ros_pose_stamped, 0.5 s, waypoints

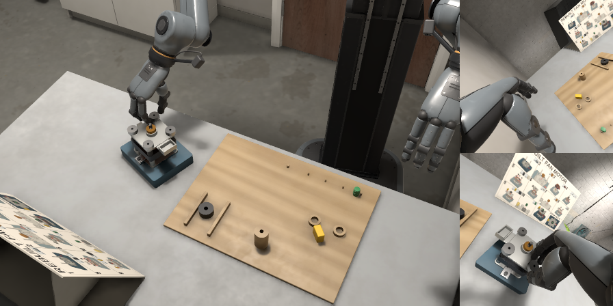R 378 -537 120, -1 -1 -100, 80 -60 0, 23, tips 16 25 123, 25 65 125, 6 65 124, -13 40 66. L 521 60 316, 0 0 -100, -93 36 0, 96, tips 17 13 122, 29 -106 123, 6 -107 125, -18 -107 121. Base. Camera 1204 -131 1038, -62 -16 -77, -21 98 -3
right_pose: {position: {x: 0.3783, y: -0.5365, z: 0.1195}, orientation: {x: 0.893, y: 0.449, z: -0.005, w: 0.002}}
right_gripper: {position: 0.0234}
right_thumb: {thumb_x: 0.0165, thumb_y: 0.0255, thumb_z: 0.1233}
right_index: {index_x: 0.0252, index_y: 0.0653, index_z: 0.1247}
right_middle: {middle_x: 0.0056, middle_y: 0.0654, middle_z: 0.1243}
right_ring: {ring_x: -0.0131, ring_y: 0.0399, ring_z: 0.0664}
left_pose: {position: {x: 0.5207, y: 0.0600, z: 0.3159}, orientation: {x: -0.564, y: 0.826, z: -0.001, w: 0.000}}
left_gripper: {position: 0.0960}
left_thumb: {thumb_x: 0.0169, thumb_y: 0.0126, thumb_z: 0.1220}
left_index: {index_x: 0.0291, index_y: -0.1060, index_z: 0.1235}
left_middle: {middle_x: 0.0056, middle_y: -0.1069, middle_z: 0.1246}
left_ring: {ring_x: -0.0180, ring_y: -0.1070, ring_z: 0.1210}
base: {forward: 0.0000, left: 0.0000, turn_left: 0.000}

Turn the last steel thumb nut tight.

right_pose: {position: {x: 0.3790, y: -0.5368, z: 0.1188}, orientation: {x: 0.866, y: 0.500, z: -0.003, w: 0.002}}
right_gripper: {position: 0.0027}
right_thumb: {thumb_x: 0.0184, thumb_y: 0.0440, thumb_z: 0.1185}
right_index: {index_x: 0.0239, index_y: 0.0551, index_z: 0.1219}
right_middle: {middle_x: 0.0056, middle_y: 0.0565, middle_z: 0.1210}
right_ring: {ring_x: -0.0131, ring_y: 0.0399, ring_z: 0.0635}
left_pose: {position: {x: 0.5212, y: 0.0601, z: 0.3157}, orientation: {x: -0.564, y: 0.826, z: -0.001, w: 0.000}}
